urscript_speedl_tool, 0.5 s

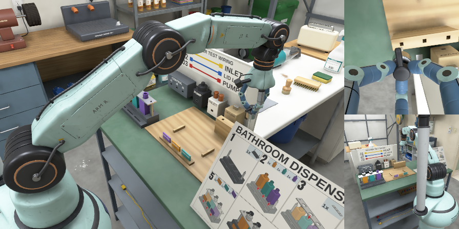R 280 474 700, 0 100 -1, 3 1 100, 17, tips 0 -18 145, 15 9 146, -13 7 145. Base. Camera 679, 0 59 81, 100 -1 0

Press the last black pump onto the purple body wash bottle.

speedl(in_tool([0.066, 0.034, -0.014, 0.00, 0.00, 0.00]), a=5)
rq_move(250)
set_thumb([0.000, -0.002, 0.002])
set_index([0.000, 0.002, 0.002])
set_middle([-0.002, 0.000, 0.002])
set_base([0.000, 0.000, 0.000])
